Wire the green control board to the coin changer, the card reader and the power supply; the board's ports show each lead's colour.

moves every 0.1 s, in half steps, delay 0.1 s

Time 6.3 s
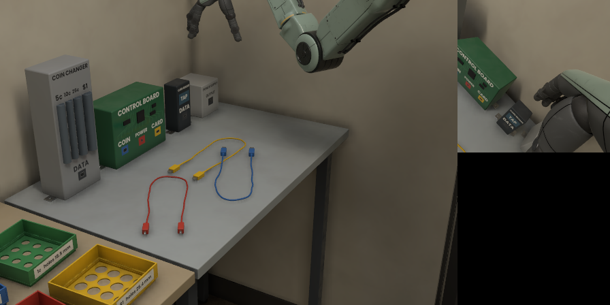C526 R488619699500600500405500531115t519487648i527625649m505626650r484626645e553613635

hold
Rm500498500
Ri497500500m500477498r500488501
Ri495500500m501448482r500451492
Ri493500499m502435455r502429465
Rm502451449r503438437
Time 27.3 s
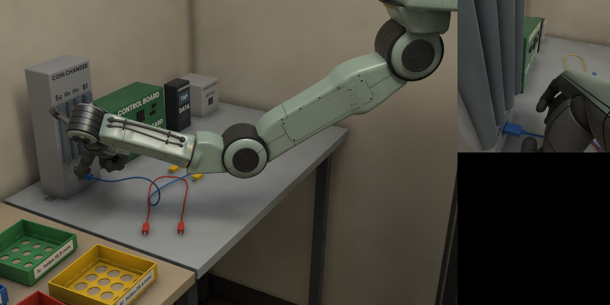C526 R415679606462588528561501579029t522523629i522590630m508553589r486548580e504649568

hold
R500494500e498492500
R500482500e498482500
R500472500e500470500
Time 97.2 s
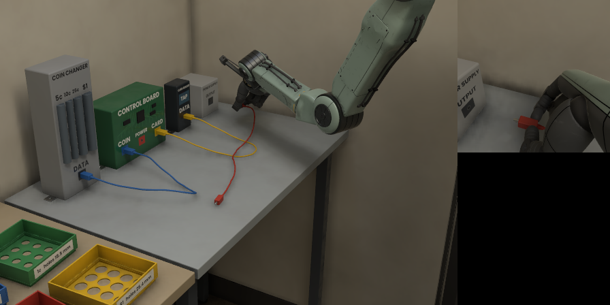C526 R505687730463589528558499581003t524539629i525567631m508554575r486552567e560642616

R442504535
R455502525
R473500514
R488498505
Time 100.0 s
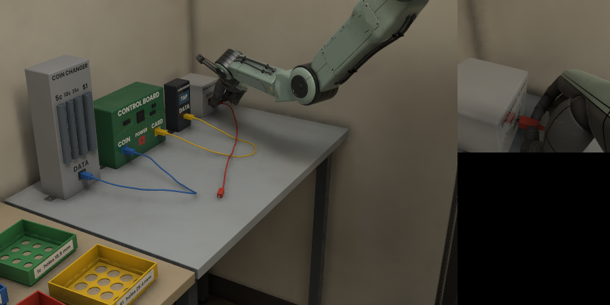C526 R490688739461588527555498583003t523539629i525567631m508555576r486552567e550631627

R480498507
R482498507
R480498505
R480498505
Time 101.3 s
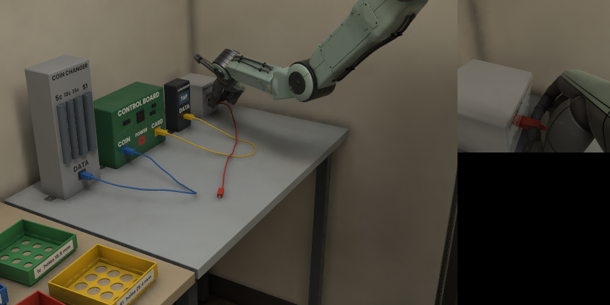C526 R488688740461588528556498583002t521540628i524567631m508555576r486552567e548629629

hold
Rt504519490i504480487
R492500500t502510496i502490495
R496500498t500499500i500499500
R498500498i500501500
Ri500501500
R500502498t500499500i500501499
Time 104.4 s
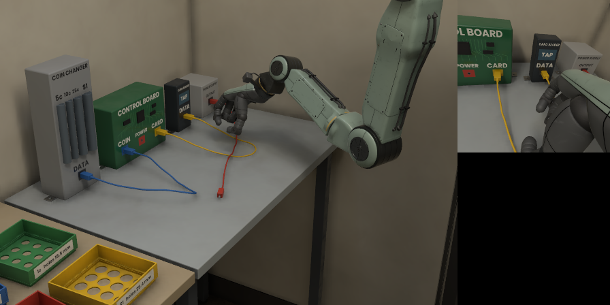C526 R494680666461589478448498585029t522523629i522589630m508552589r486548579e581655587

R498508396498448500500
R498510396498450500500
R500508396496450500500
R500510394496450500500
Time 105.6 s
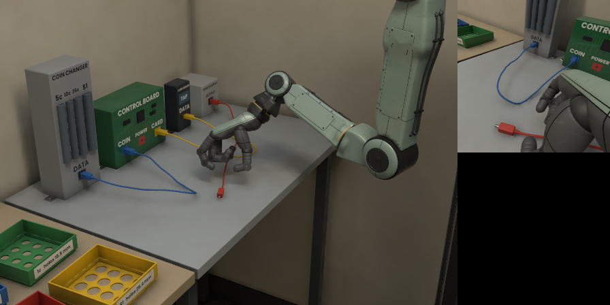C526 R494686615489589455403500524029t522523629i522589630m508552589r486548579e587656576

R500500500
R500502496t500501500i500498500
R495512482t500504500i501495500
R492522470498500498500t500505500
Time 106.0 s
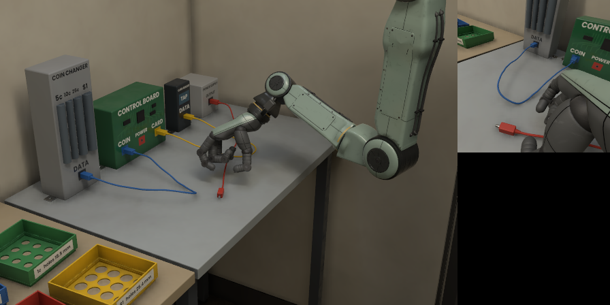C526 R493687614489588455403500524028t522524629i522588630m508552589r486548579e588656576

R492530464t500505500i501495500
R492534466t500504500i500495500
R494534474i500495500
R497528484t500502500i500495500
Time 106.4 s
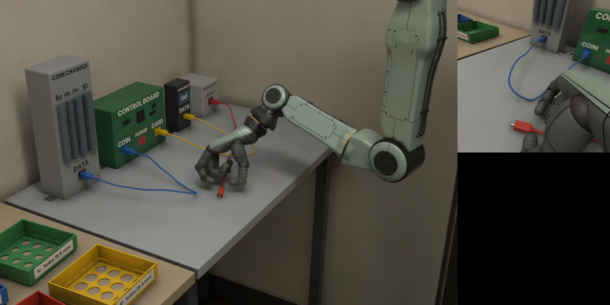C526 R492694607490588454403501523019t522529629i523582630m508552589r486548579e590656573

R500518494t500502500i501495500
R500512498t500503500i501495500
Rt500504500i501495500
Rt500504500i500495500
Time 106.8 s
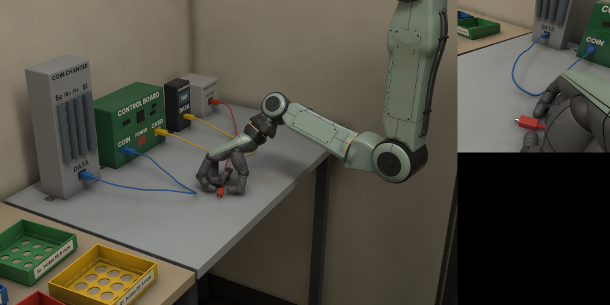C526 R491697605490588454403501524013t522532629i524576630m508552589r486548579e592656572

Rt500504500i500495500
Rt499504500i500495500
Rt500504500i501495500
Rt500504500i501495500
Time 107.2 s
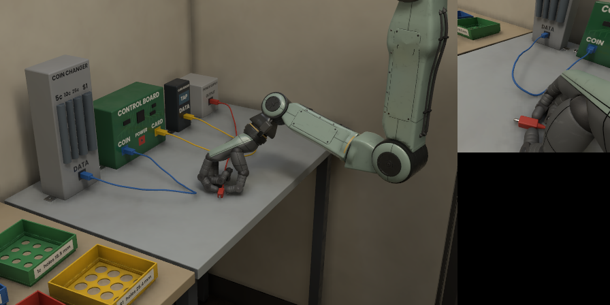C526 R491697605490588454403501524006t523536629i524570631m508552589r486548579e592656572

Rt500504500i501495500
Rt499502499i500497499
Rt500508497i501492496m500500497r500501497
Rt501512494i502488493m500500496r500500496
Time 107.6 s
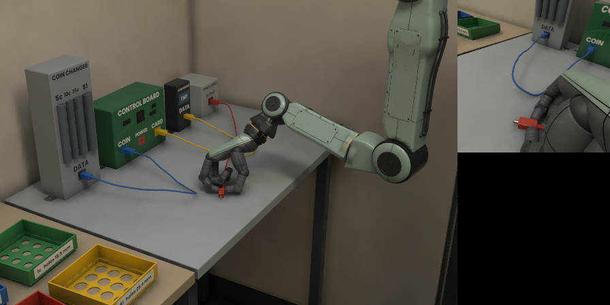C526 R491697605489588454403501524003t523538629i525567631m508552589r486548579e592656572

Rt501513495i503488493
Rm500500496r500500497
R500496500t501515493i503485491m500500496r500500497
R498480502500502500500t501515493m500500496r500500497
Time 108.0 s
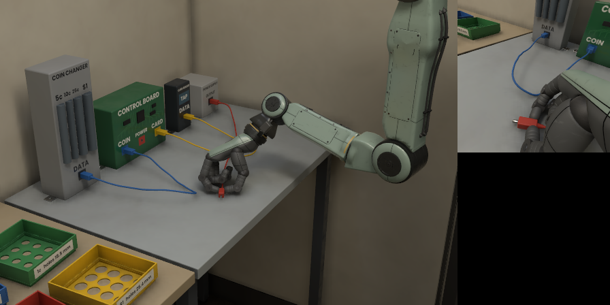C526 R491697605490588454403501524001t523539629i528567631m508553584r486549575e592656572

R492464508500508502500t501514493m500500496r500501497
R479460523500524502500t501511496i502488494m500500496r500501497
R468464538500540500500r500501497
R463472546502550500500t502512495i503487493m500500497r500501497
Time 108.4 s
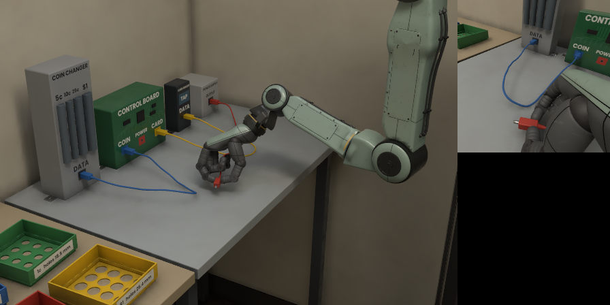C526 R488690609483588456407500536001t522539629i524567632m508553579r486549571e592656572

R461480548502554500500t502515493i503485491m500501498r500501497
R463486546502556500500t502517492i503483490m500501498r500501498
R465492544502556500500t502519491i502481488m500501499r500502499
R468496542502554500500t502521489i502479486
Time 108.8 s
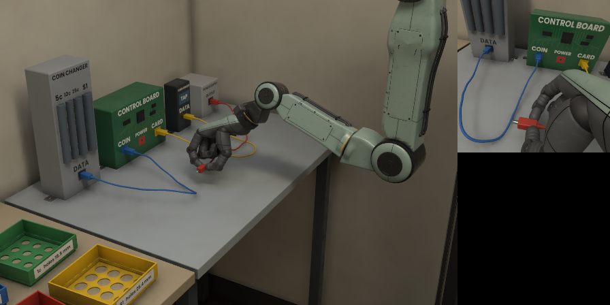C526 R479686620468588466429501570001t522540629i527566632m508554576r486551568e591656573

R468498542504552500500t503523487i503477484
R468502540504550500500
R468502540502550500500i505477484
R468502540502554500500
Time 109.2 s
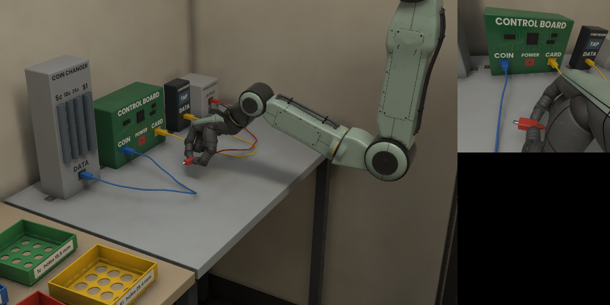C526 R472686630458589482461500592002t521540629i525567632m508554576r486552568e587656575

R466502542502556500500
R464502542502556500500
R463502544502556500500
R463502544502556500500
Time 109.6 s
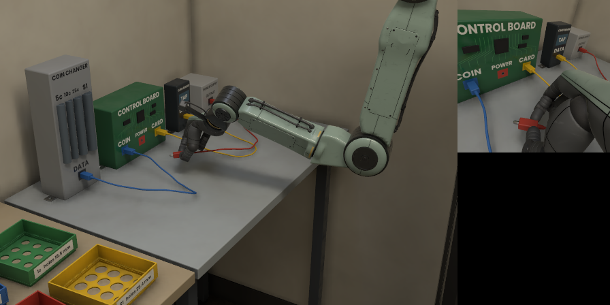C526 R464686640454589501502499600002t521540629i524567632m508554576r486552568e576655579

R462502542502556500500
R460504540502556500500
R460506540500554500500
R462506538500546500500
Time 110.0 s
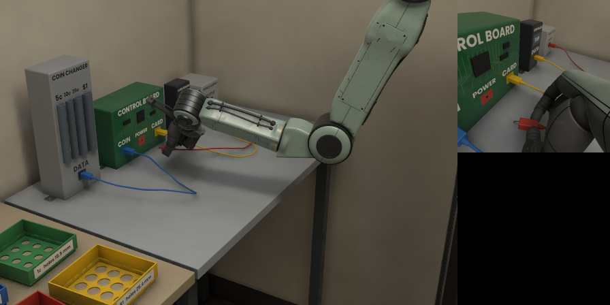C526 R456687650458588521543498590002t521540629i524567632m508554576r486552568e555650584

R466504534500536498500
R468502528500522498500
R471498520
R485498511
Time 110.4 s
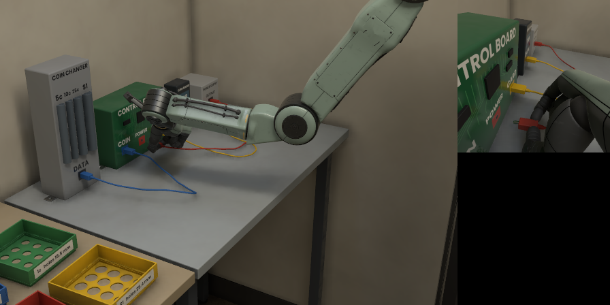C526 R449688658465588530562498578002t521540629i524567632m508554576r486552568e536640589

Rt504522488i505478485r500500499
Rt503518491i504482488m500501499
R500500498t503514494i503486492m500501498r500500498
Rt502512495i502487493r500500499
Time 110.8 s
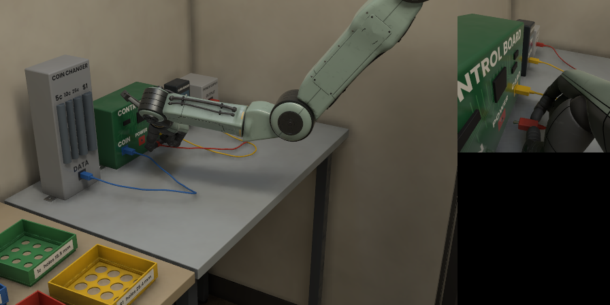C526 R448688659465589530562498578002t521540629i524567632m508554575r486552567e534638590

Rm500499500
Rr500500501
Ri503487492
Rm500500501
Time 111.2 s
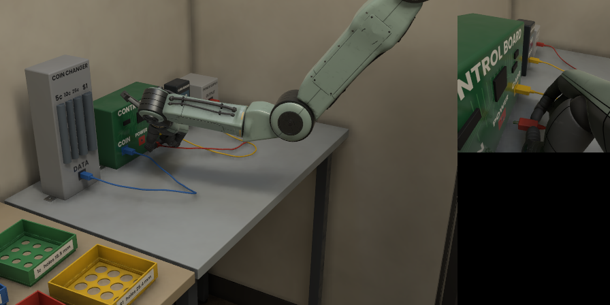C526 R447688659465589530562498578002t521539629i524567633m508554575r486552567e534638590

hold
hold
hold
R492498502500508502500
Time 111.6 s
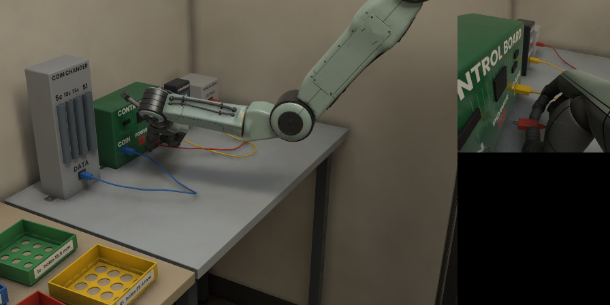C526 R447688659465589530562498578002t522539629i527567632m508554576r486552567e534638590

R484498505502514502500
R482496507502514502500t502513494i501486492
R488498507500510500500t502512494i501487492
R492498506
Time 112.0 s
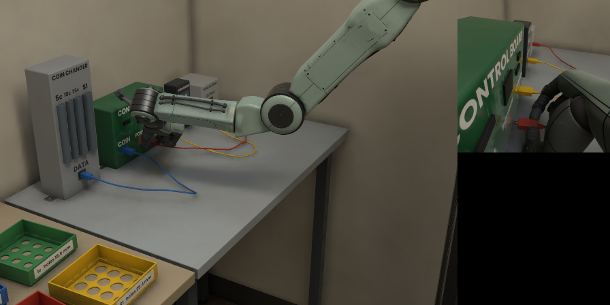C526 R444688660467588534569498572002t522539629i528566632m508554576r486552567e527633592

R492498504
R492500504i497488493
R490500505t502515493i496487492
R492498502t503517492i497485490
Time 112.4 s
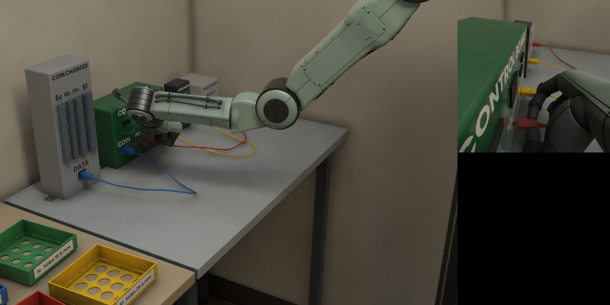C526 R443688661467588534569498572001t521540629i530566632m508554576r486552567e526631592

R494498502t503519491i498483489
Rt505520490i497482488
Rt506522488i501478485
Rt506523487i504476483
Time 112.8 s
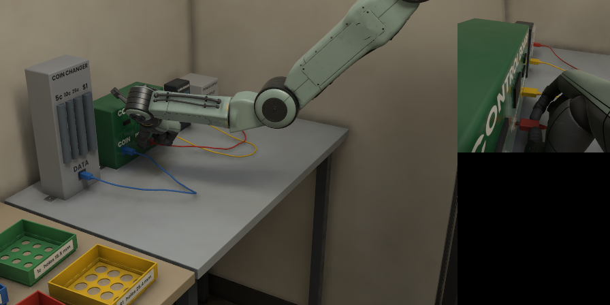C526 R442687661466588534569498572001t519540629i525567633m508554576r486552567e525631592

hold
R500502502
hold
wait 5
R494502504500498500500
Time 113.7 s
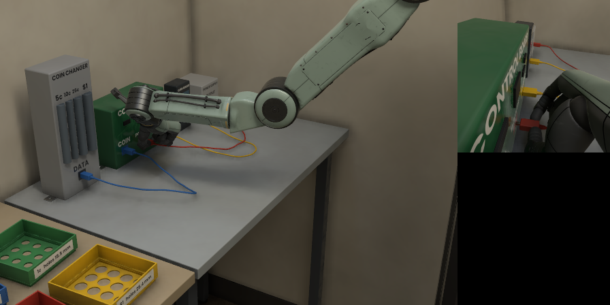C526 R443687661466588534569498572001t519540629i525567633m508554576r486552567e525631592

R490502509
R486500509500498500500
R483500509
R481502511
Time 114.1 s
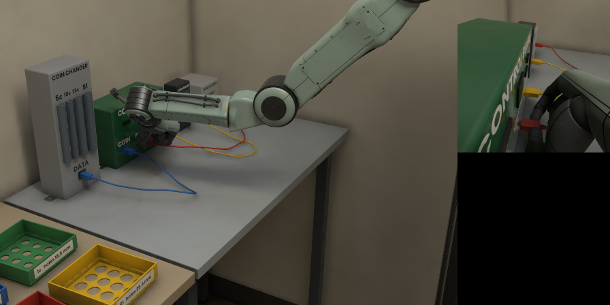C526 R441687662466588534568498573001t518541629i525567633m508554576r486552567e524630593

R483500509
R484498507
R486498507
hold
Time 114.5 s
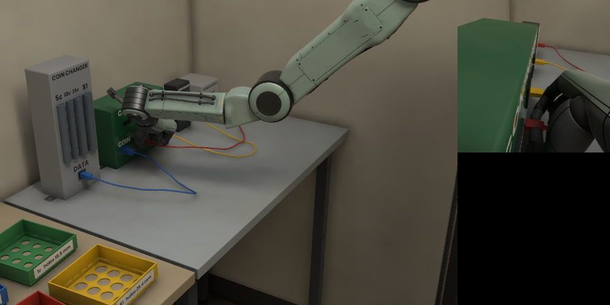C526 R439688663466588534568498573001t517541629i525567633m508554576r486552567e522628594

hold
R492498502
R496498502
R498500500
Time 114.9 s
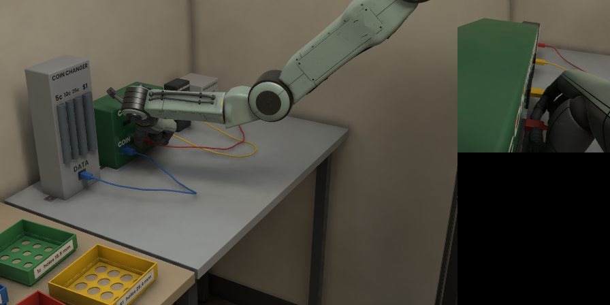C526 R439688663466588534568498573001t517541629i525567633m508554576r486552567e522628594

R498500500
hold
R498500500
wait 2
R500500500t504512495i502487493
Rt499500500i500499500
R502500500t500499500i500501500
hold
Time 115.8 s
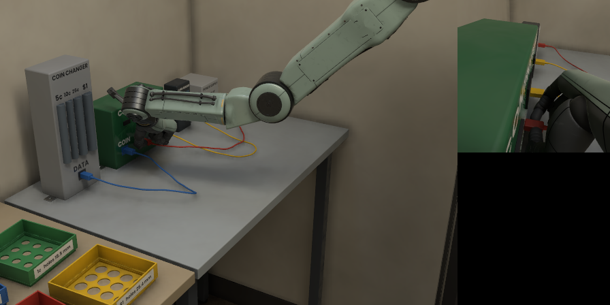C526 R440687663466588534568498573001t517540629i525567633m508554576r486552567e522628594

Rt500499499i500501499
hold
R504500498t501495500i500505499m500500501r500500501
R506500498t503491501i499512498m500499506r500498505
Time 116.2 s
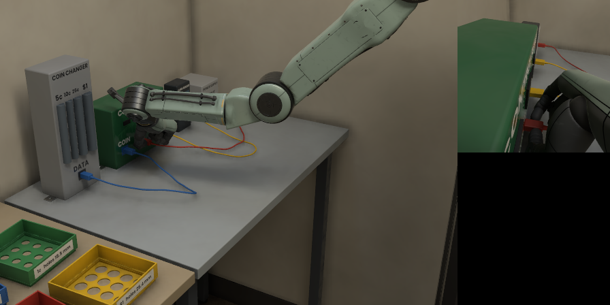C526 R440688663466588534568498573005t517537628i525570632m508554576r486552567e523628594

R506500496t504489502i498513498m500498509r500496508
R504500496t503491501i498511499m500498509r500497508
R502500498t502497499i499505499m500500507r500498507
Rm500501505r500500505
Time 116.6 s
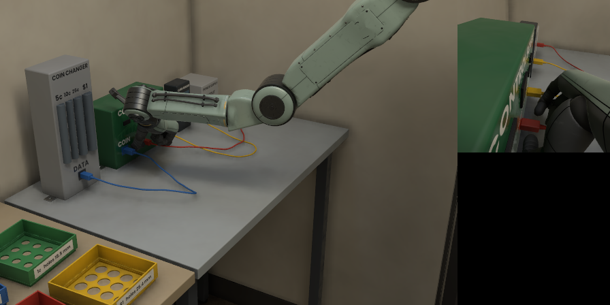C526 R441688662466588534568498573022t521526630i523583631m508552585r486549575e524629593

Rt501503499
Ri500499500
R502496500t501499500i500503500r500500501
R508486496t500494500i499507500m500500501
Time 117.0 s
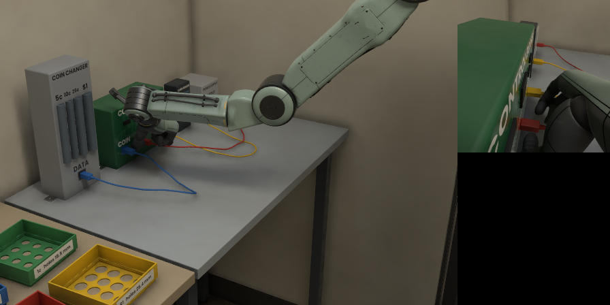C526 R441688662466588534568498573020t522529628i523583630m508553589r486549579e524630593

R516474491t499491506i498510506
R527462482t496492508i497509509
R541454476
R552454469
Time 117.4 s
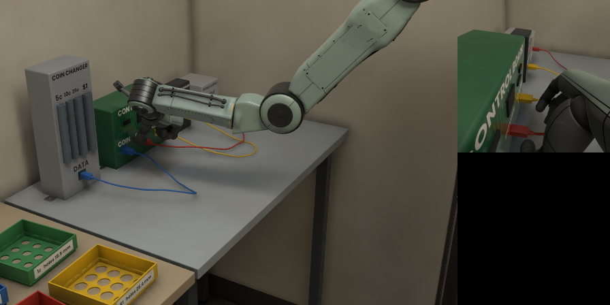C526 R447679658466588533568499573036t519519636i520595638m508553590r486548580e531636590

R560456464t499499502
R566460460t500499502
R568464458t502499501
R562468462
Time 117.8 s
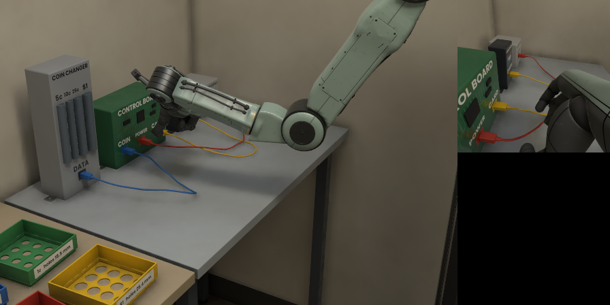C526 R459671651466588534568499573037t518518638i520595639m508553590r486548580e540642586

R554472469
R541480478
R527488484
R514494491
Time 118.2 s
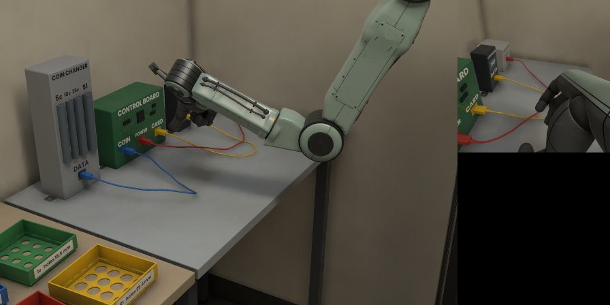C526 R470665645466588534568499573037t520518638i520595639m508553590r486548580e549647583

hold
hold
hold
hold
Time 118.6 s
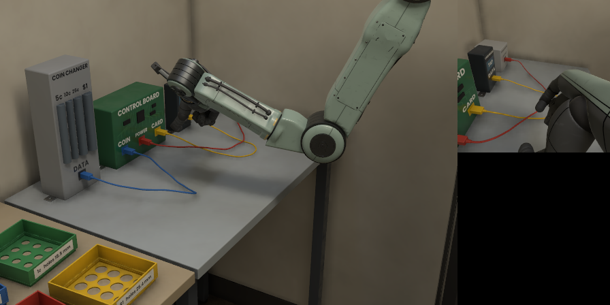C526 R471665644466588534568498573038t520518638i520595639m508553590r486548580e550648582

hold
hold
hold
hold
